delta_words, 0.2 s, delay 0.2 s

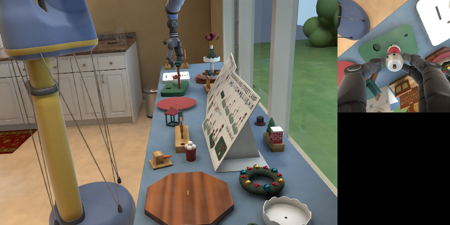R 14 388 2002, -1 100 0, 62 1 79, 38, tips 0 -31 176, 15 29 178, -15 30 178. Base. Camera 570, -3 35 94, 100 8 0

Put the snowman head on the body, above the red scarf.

R right 1 down 22 near 1 tipaway 0 close 15t500514495i500489497m500490497 B500500500
